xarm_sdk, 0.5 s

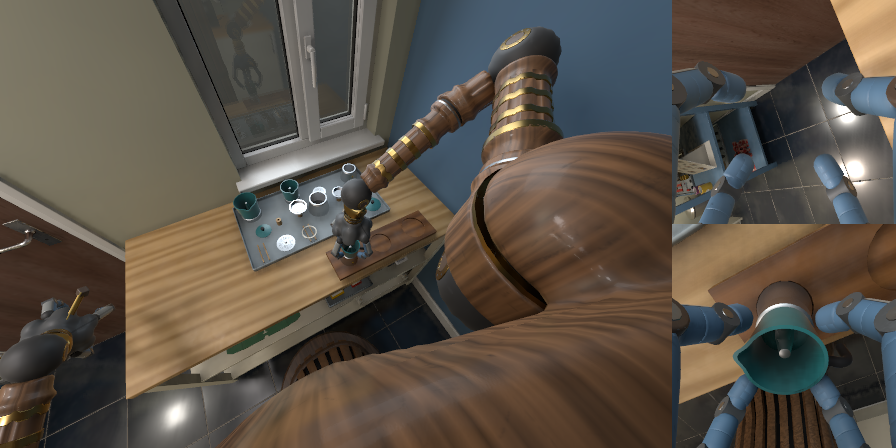R 410 -266 127, -1 0 -100, -96 -29 0, 76, tips 0 -48 178, 48 1 178, 0 48 179, -48 0 178. L 560 578 154, 59 40 -71, 28 -92 -29, 90, tips 0 55 179, 54 0 179, 0 -55 179, -54 0 179. Base. Head -29 57. Camera 97 -33 858, 48 -27 -84, -48 -88 0
right.set_servo_cartesian([410.4, -266.3, 127.0, 179.8, 0.3, -73.1])
right.set_gripper_position(333)
right.move_thumb(0.0, -47.6, 178.2)
right.move_index(47.5, 0.7, 178.3)
right.move_middle(-0.1, 48.4, 178.7)
right.move_ring(-47.9, -0.1, 178.4)
left.set_servo_cartesian([560.4, 577.8, 154.2, -157.8, -40.4, 2.1])
left.set_gripper_position(391)
left.move_thumb(0.0, 54.9, 178.7)
left.move_index(54.4, 0.0, 178.6)
left.move_middle(0.0, -54.5, 178.7)
left.move_ring(-54.4, 0.0, 178.6)
base.move(0.0, 0.0, 0.0)
head.move(-28.7, 56.5)

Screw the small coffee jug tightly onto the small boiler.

right.set_servo_cartesian([410.0, -266.4, 126.8, 179.8, 0.2, -73.1])
right.set_gripper_position(291)
right.move_thumb(0.0, -43.5, 178.2)
right.move_index(43.5, -0.3, 178.3)
right.move_middle(-0.1, 41.8, 178.7)
right.move_ring(-42.4, -0.1, 178.4)
left.set_servo_cartesian([560.2, 577.8, 154.3, -157.7, -40.5, 2.0])
left.move_index(54.2, 0.0, 178.2)
left.move_middle(0.0, -54.3, 179.1)
left.move_ring(-54.1, 0.0, 178.2)
base.move(0.1, 0.2, 0.0)
